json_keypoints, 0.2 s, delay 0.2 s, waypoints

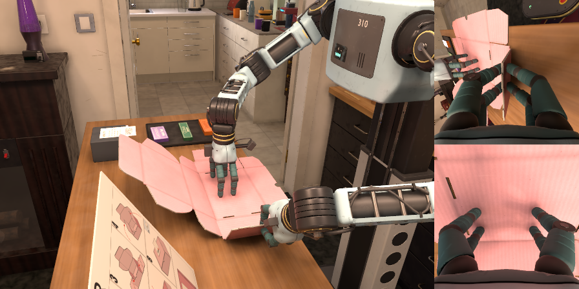R 440 -20 16, 0 0 -100, 1 100 0, 81, tips 19 -49 131, 19 48 131, -19 50 131, -19 -49 131. L 391 232 51, 1 -69 -73, 0 73 -69, 0, tips 19 5 130, 19 -8 131, -19 -7 130, -19 5 130. Base. Camera 660 804 570, -21 -87 -45, -97 23 1
{"right": {"points": [440.3, -20.2, 136.2, 439.4, -70.2, 16.0, 440.8, 30.6, 16.4], "thumb": [18.6, -48.6, 130.8], "index": [18.6, 48.3, 131.1], "middle": [-18.6, 49.6, 131.1], "ring": [-18.6, -49.1, 130.7]}, "left": {"points": [389.3, 314.7, 137.9, 390.7, 239.4, 44.0, 390.6, 224.9, 57.7], "thumb": [18.5, 5.2, 130.2], "index": [18.6, -7.6, 130.6], "middle": [-18.6, -7.4, 130.4], "ring": [-18.6, 5.5, 130.3]}, "base": [0.0, 0.0, 0.000]}

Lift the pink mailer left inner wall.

{"right": {"points": [440.6, -20.0, 126.8, 439.8, -71.0, 6.6, 441.5, 31.7, 6.9], "thumb": [18.6, -47.9, 130.9], "index": [18.6, 51.9, 131.3], "middle": [-18.6, 47.5, 131.1], "ring": [-18.6, -45.7, 132.0]}, "left": {"points": [389.9, 315.7, 138.1, 391.5, 239.5, 44.8, 391.4, 225.1, 58.7], "thumb": [18.5, 7.2, 130.2], "index": [18.6, -9.6, 130.6], "middle": [-18.6, -9.4, 130.4], "ring": [-18.6, 7.5, 130.3]}, "base": [0.7, 0.2, 0.000]}
